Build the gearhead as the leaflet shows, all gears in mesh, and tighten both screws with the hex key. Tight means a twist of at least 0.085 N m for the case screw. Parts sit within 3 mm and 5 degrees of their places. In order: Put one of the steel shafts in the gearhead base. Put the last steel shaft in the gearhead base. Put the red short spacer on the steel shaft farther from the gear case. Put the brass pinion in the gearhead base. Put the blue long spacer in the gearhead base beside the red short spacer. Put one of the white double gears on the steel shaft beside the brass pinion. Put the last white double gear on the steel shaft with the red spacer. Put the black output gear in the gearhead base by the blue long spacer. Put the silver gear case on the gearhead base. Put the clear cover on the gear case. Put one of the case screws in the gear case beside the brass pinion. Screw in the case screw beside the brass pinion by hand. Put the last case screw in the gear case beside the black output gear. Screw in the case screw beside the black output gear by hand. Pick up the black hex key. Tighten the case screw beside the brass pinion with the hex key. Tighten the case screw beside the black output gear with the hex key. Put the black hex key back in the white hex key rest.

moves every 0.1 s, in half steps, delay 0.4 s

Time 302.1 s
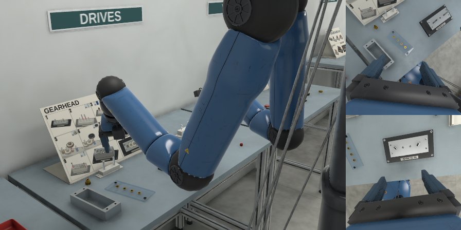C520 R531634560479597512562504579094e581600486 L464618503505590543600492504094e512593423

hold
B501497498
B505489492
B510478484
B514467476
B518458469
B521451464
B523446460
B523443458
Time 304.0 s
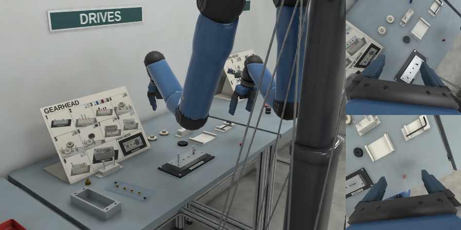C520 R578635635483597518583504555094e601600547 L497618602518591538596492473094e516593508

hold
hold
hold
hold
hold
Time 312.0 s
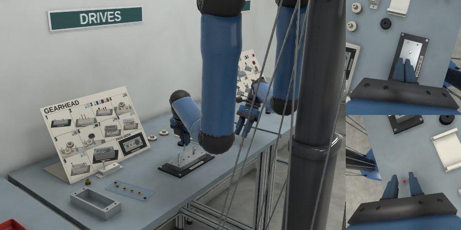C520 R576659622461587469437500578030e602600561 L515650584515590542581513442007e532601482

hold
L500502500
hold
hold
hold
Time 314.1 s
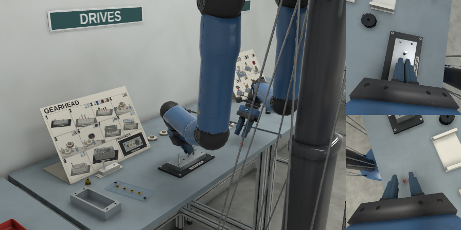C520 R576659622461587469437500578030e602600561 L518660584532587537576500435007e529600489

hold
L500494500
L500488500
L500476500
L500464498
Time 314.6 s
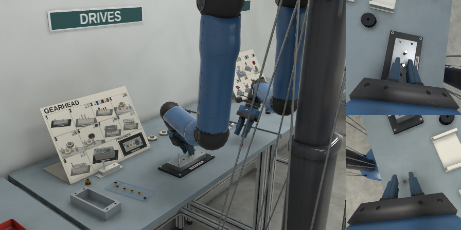C520 R576659622461587469437500578030e602601561 L518660584532587537576500435020e529600489

L491456497498496500500
L477458494498492500500
L455466488496484501508
L432480482494476503500
L413490477494470503500
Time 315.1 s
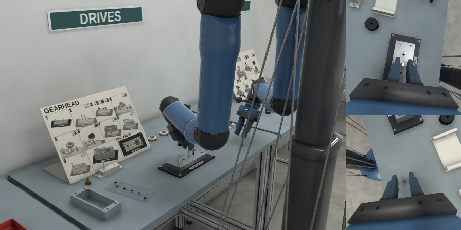C520 R576659622461587469437500578030e602600561 L517654584531587537576500435020e529600488

L402496475494464503500
L398500474496462503500
L397500472496462503500
L397500472496462503500
L395500472499460504500
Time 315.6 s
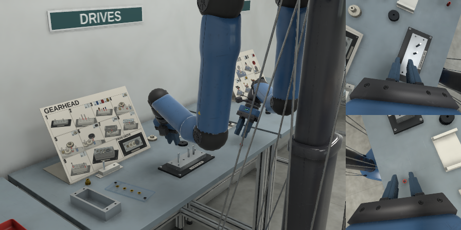C520 R576659622461587469437500578030e602601561 L500647579522589539589499453027e528600488

L395500472501460504500
L398500474502462502500
L396498474504462501500
L395498472505462503500
L402500473505464503500
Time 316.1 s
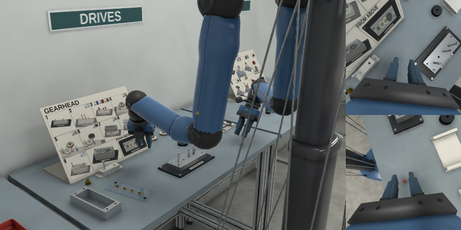C520 R576659622461587469437500578030e602600561 L471647572505590542599500489028e525600490

L412504475506468501500
L430510482506474501500
L453516488502482502500
L474518492500490502500
L491514497
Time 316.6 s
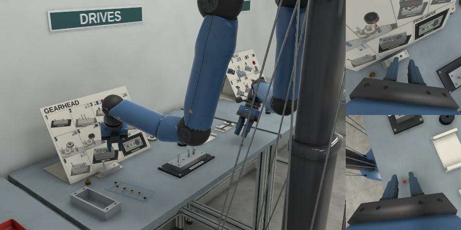C520 R576659622461587469437500578030e602601561 L445647565490589545598500521028e517599493

L500510500
hold
L500500500
hold
hold
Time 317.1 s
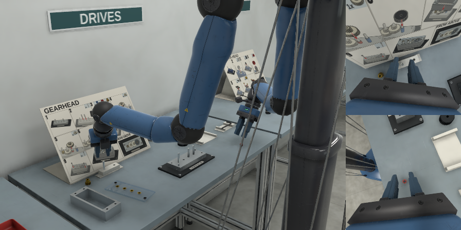C520 R576659622461587469437500578030e602601561 L434651562483587546594500535028e512598494

hold
L500506500
L502514500
L502524500
L502532500
L500534502
L500532500
L500522500
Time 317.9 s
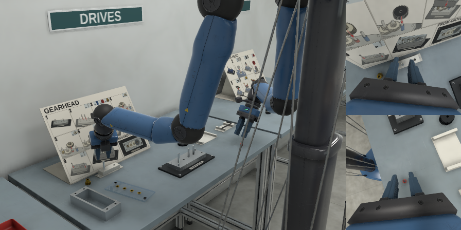C520 R576659622461587469437500578030e602601561 L434654562483587545594500535028e512598494

L500512500
hold
hold
L502498498500500500472
hold
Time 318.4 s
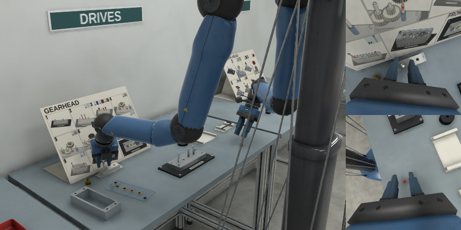C520 R576659622461587469437500578030e602601561 L434662562483587545594500535028e512598495

L500500500
hold
hold
hold
hold
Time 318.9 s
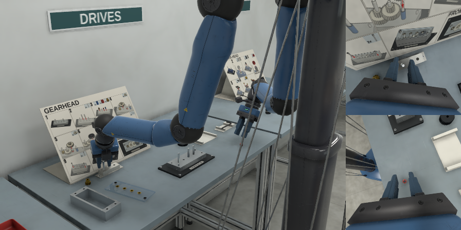C520 R576659622461587469437500578030e602601561 L434662562483587545594500535028e512598494

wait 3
L500494500
L500488500
L500478500
L502470500
L500462500
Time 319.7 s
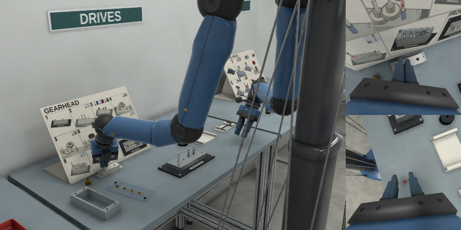C520 R576659622461587469437500578030e602601561 L434662562483587545594500535007e512598495

L500460500
L500456500
L504452501
L509442503500502500500
L517432503500506500500
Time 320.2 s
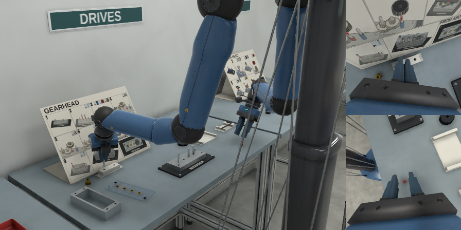C520 R576659622461587469437500578030e602601561 L434654562483587545594500535007e512598494

L534432508498514498500
L555442513494522499500
L576462517494530499500
L593482520494536499500
L604494522494542499500
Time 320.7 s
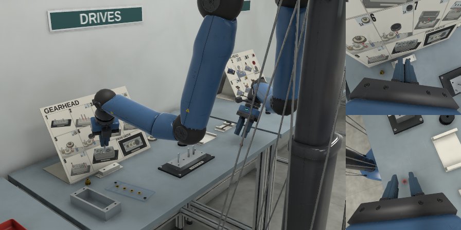C520 R576659622461587469437500578030e602600561 L437638562484587546595501532007e513598494

L610500523495544497500
L612500525497544496500
L612502525500544498500
L610502523502546498500
L610502523503546495500
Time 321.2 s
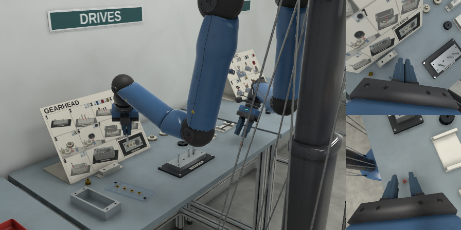C520 R576659622461587469437500578030e602601561 L461631567499590543600502500007e519599492

L610502523503544495500
L604508522505542495500
L587526519506534497500
L570548516506526497500
L548570510506518497500
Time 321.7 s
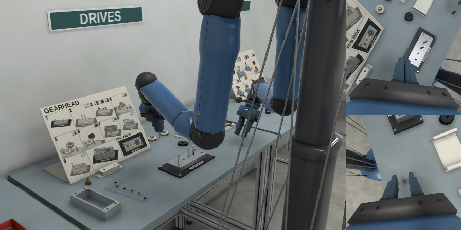C520 R576659622461587469437500578030e602600561 L492631574518590540591500459007e526600489

L530582507504512497500
L517576503502508498500
L506562501
L502540500
L502520500
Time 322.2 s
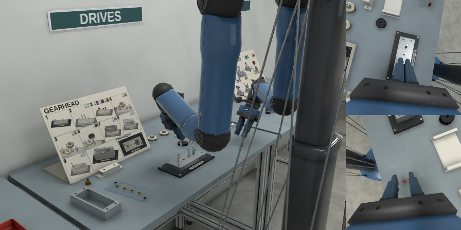C520 R576659622461587469437500578030e602601561 L511644578530588537577500436007e530600486

hold
hold
L500500500
hold
hold
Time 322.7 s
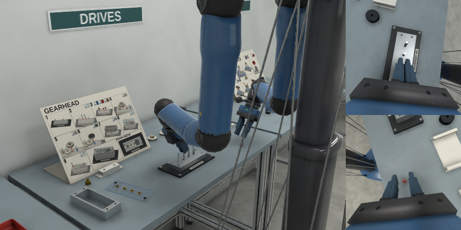C520 R576659622461587469437500578030e602600561 L513656578532587536576500435007e530600486

hold
L500502500
L500506500
L500508500
L500508500
L500508500
L500508500
L500508500
